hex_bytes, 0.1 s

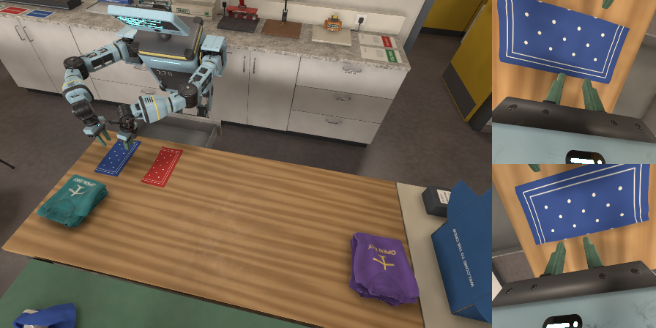R -695 1000 1038, 20 98 -4, -21 0 -98, 34. L -568 998 1014, -21 98 5, 21 0 98, 34. Base. Camera 1865, 3 74 67, 100 -4 0

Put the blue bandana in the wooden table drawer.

800800800800800800B1B800800800800800800B198677F6800
